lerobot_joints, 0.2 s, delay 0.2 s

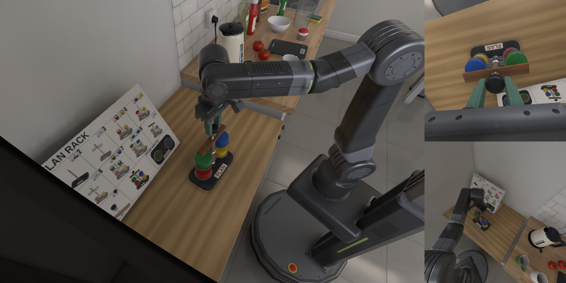R joints -52 25 66 0 89 -138, 416 352 239, 0 -1 -100, -18 98 -1, 32. Torso joints 370. Camera 76 671 757, 45 -42 -78, -67 -74 2
{"j1.pos": -52.2, "j2.pos": 25.1, "j3.pos": 66.1, "j4.pos": -0.1, "j5.pos": 89.1, "j6.pos": -138.4, "grip.pos": 29, "t1.pos": 369.9}

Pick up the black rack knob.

{"j1.pos": -52.1, "j2.pos": 25.4, "j3.pos": 67.4, "j4.pos": -0.1, "j5.pos": 87.5, "j6.pos": -138.4, "grip.pos": 20, "t1.pos": 369.9}
